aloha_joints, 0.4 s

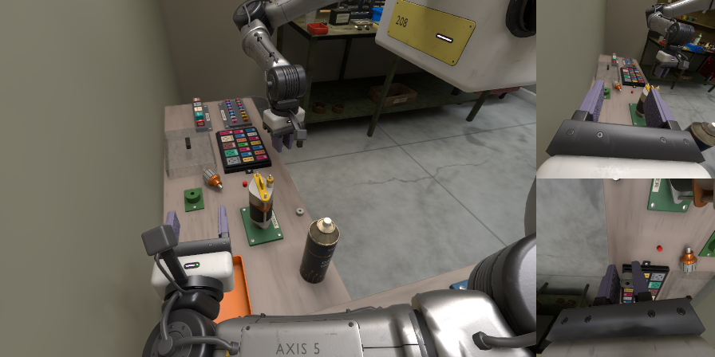R joints 63 32 -99 123 58 -84 -9, 336 -83 168, 0 0 -100, 97 24 0, 21. L joints 56 41 -76 60 -14 78 -110, 571 209 268, -12 -99 0, -99 12 0, 62. Torso joints 522. Base. Camera 542 468 591, -21 -69 -69, -96 27 3
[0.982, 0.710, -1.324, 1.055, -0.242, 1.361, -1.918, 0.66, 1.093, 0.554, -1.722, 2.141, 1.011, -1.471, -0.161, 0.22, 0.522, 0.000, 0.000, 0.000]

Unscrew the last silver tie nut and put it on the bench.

[0.982, 0.710, -1.324, 1.055, -0.242, 1.361, -1.918, 0.66, 0.893, 0.544, -1.731, 1.942, 0.828, -1.346, 0.051, 0.00, 0.522, 0.000, 0.000, 0.000]
